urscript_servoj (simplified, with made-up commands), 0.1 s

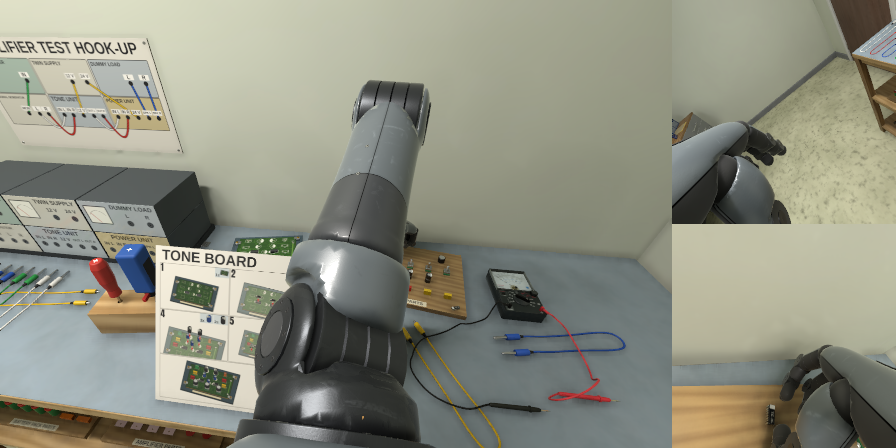R joints 37 122 -130 76 -65 26 -85, -39 -783 34, -1 0 -100, -75 -66 1, 12, tips 17 27 108, 26 67 109, 6 44 75, -13 40 67. L joints 55 74 -21 121 72 -96 51, 556 242 384, 0 0 -100, -100 0 0, 96, tips 17 13 122, 29 -106 123, 6 -107 125, -18 -107 121. Torso joints 686. Base. Head -83 35. Camera 61 -87 608, 10 -81 -58, -99 -12 0
right: servoj([0.6521, 2.1229, -2.2742, 1.3207, -1.1339, 0.4599, -1.4858])
right: rq_move(223)
right: set_thumb([0.017, 0.027, 0.108])
right: set_index([0.026, 0.067, 0.109])
right: set_middle([0.006, 0.044, 0.075])
right: set_ring([-0.013, 0.040, 0.067])
left: servoj([0.9603, 1.2858, -0.3745, 2.1150, 1.2563, -1.6745, 0.8931])
left: rq_move(0)
left: set_thumb([0.017, 0.013, 0.122])
left: set_index([0.029, -0.106, 0.123])
left: set_middle([0.006, -0.107, 0.125])
left: set_ring([-0.018, -0.107, 0.121])
set_torso([0.686])
set_base([0.000, 0.000, 0.0000])
set_head([-1.4495, 0.6188])

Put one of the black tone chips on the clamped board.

right: servoj([0.6597, 2.1079, -2.3060, 1.3151, -1.1058, 0.4094, -1.5222])
right: set_thumb([0.018, 0.027, 0.107])
right: set_ring([-0.013, 0.040, 0.066])
left: servoj([0.9614, 1.2850, -0.3755, 2.1149, 1.2559, -1.6753, 0.8936])
set_base([0.000, 0.000, -0.0002])
set_head([-1.4474, 0.6190])
